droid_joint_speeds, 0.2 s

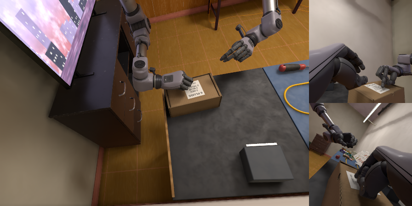R joints -13 -8 110 71 -87 -77, 314 10 109, 2 67 -74, 17 73 66, 0, tips 21 44 80, 20 46 124, 5 43 75, -11 40 66, -27 38 60. L joints -38 37 108 158 -49 -95, 258 170 169, 30 -89 -34, -68 5 -73, 16, tips 15 -31 124, 22 -63 125, 5 -63 125, -11 -40 66, -27 -38 60. Torso joints 555. Base. Camera 765 -69 700, -54 -13 -83, 8 98 -20

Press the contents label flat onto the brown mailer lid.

[0.00, 0.02, 0.03, 0.02, 0.00, 0.03, 1.00, 0.000, 0.000, 0.000, 0.000, 0.000, 0.000, 0.000, 0.000, 0.000, 0.000, 0.000, 0.000, 0.000, 0.000, 0.000, 0.00, 0.00, 0.00, 0.00, 0.00, 0.00, 0.82, -0.001, 0.005, 0.001, 0.000, -0.009, 0.000, 0.000, 0.000, 0.000, 0.000, 0.000, 0.000, 0.000, 0.000, 0.000, 0.001, 0.000, 0.000, 0.00]
